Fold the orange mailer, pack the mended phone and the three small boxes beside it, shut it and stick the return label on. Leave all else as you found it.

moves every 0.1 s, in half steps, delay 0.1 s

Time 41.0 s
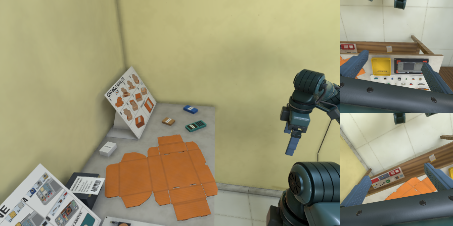C532 R594619385501600500462501407110e647598426 L551620300500600500462500408110e554600234

hold
R500494500 L500494500
R500482500e500482500 L500482500e500482500
R500464500e500464500 L500464500e500464500
R500452500e500454500 L500452500e500454500
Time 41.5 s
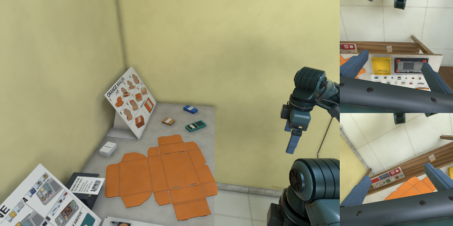C532 R594616385501600500462501407110e647597426 L551617300500600500462500408110e554599234

R500448500e499452497 L500448500e501452503
R500452500e499454497 L500450500e501454503
R500456500e500458500 L500456500e500458500
R500466500e501462503 L500466500e499462497
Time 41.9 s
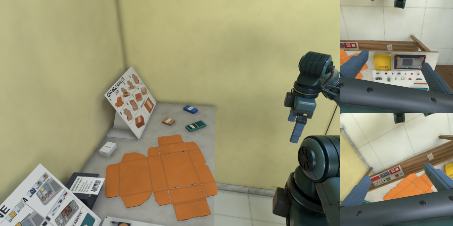C532 R594605385501600500462501407110e647587426 L551606300499600500462500408110e554588235

R500480500e503470503 L500480500e498472495
hold
hold
hold
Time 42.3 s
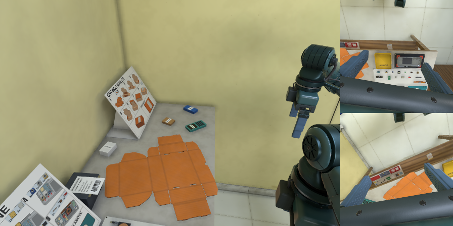C532 R594602385501600500462501407110e647581426 L551603300499600500462500408110e554583234

hold
hold
R500498500
B501497501
B502494503
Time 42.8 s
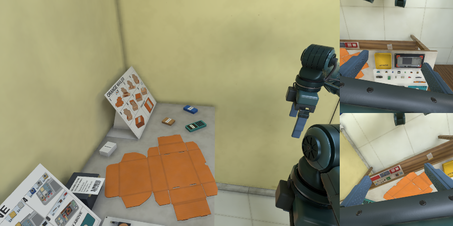C532 R594601385501600500462501407110e647581426 L551603300499600500462500408110e554583234

B503491505
B504489507
B505486509
B506484510
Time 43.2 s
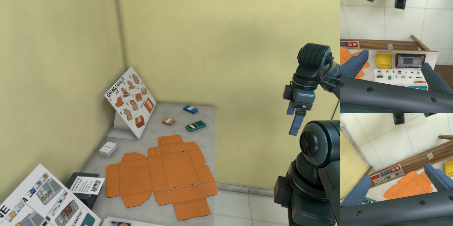C532 R593601389501600500464501407110e645581430 L551603303499600500463500407110e555583236

B508481511
B509478513
B509475515
B510473516
